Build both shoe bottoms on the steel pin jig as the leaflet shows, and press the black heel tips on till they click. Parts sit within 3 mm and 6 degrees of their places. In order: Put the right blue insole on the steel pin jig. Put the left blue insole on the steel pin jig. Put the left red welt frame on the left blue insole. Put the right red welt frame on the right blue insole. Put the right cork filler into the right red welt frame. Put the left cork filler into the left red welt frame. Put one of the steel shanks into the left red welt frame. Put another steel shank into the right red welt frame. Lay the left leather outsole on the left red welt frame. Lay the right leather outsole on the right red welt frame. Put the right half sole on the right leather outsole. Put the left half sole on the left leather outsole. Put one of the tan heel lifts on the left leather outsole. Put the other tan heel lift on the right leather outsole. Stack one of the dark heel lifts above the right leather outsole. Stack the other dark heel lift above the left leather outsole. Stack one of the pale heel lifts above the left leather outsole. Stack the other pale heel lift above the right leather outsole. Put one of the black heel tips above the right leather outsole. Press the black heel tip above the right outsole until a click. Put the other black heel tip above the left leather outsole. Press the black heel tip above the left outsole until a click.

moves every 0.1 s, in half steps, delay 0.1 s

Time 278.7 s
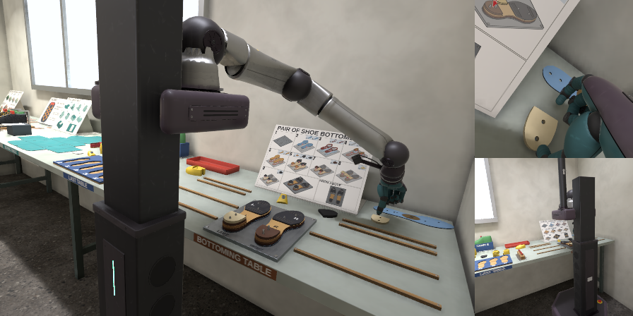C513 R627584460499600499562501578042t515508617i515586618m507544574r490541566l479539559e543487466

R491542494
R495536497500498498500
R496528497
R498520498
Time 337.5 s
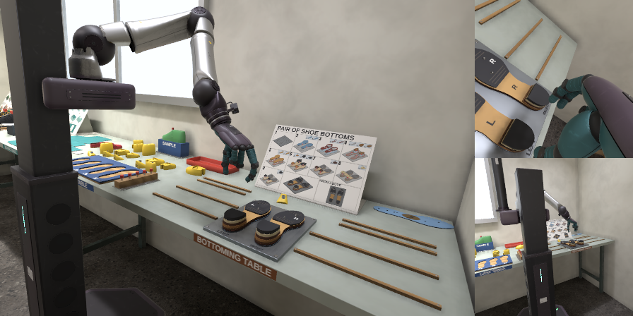C513 R503550427500600500582500443065t515507625i524586626m506586626r490540566l479539559e462439502

hold
hold
hold
hold
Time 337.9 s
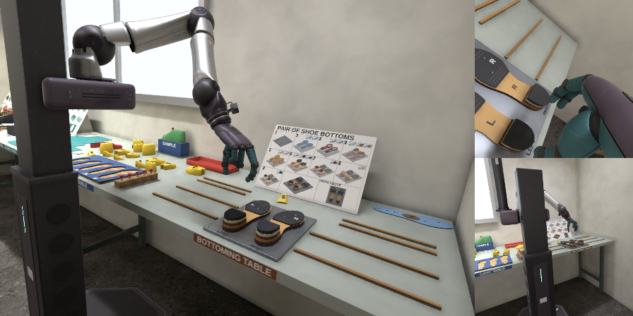C513 R503550427500600500582500443065t515507625i524586626m506586626r490540566l479539559e462439502

done
